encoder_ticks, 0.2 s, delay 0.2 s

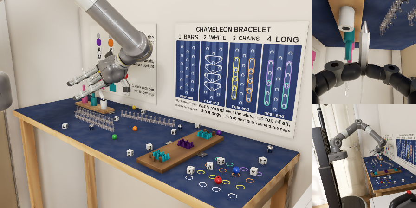R joints -26 57 -47 105 54 112 82, 597 128 111, 5 81 -59, -100 7 2, 4, tips 0 -16 158, 30 110 169, 0 12 160, -30 106 171. Torso joints 761. Base. Camera -156 -706 336, 78 57 -26, 59 -81 0
1757,2699,1516,3243,2657,3323,2983,4,0,-16,158,30,110,169,0,12,160,-30,106,171,761,0,0,2048

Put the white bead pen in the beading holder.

1851,2744,1632,3159,2673,3416,2924,0,0,-13,156,30,112,167,0,7,157,-30,111,167,761,0,0,2048
